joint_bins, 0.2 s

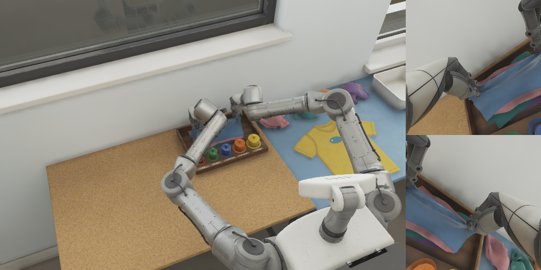R joints 105 37 -109 79 77 -49 75, 825 -75 116, 0 0 -100, 100 1 0, 0, tips 17 43 135, 25 54 136, 8 52 136, -11 51 131. L joints 74 33 -54 77 47 -80 54, 827 108 115, 0 0 -100, -100 0 0, 0, tips 17 -40 136, 25 -51 135, 5 -51 135, -12 -51 131. Torso joints 562. Base. Camera -303 525 1338, 64 -24 -73, -37 -93 -2

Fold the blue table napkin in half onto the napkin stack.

129 130 128 129 126 129 130 0 128 128 128 128 128 128 128 128 128 128 128 128 128 129 129 129 128 128 128 0 128 128 128 128 128 128 128 128 128 128 128 128 128 128 128 128
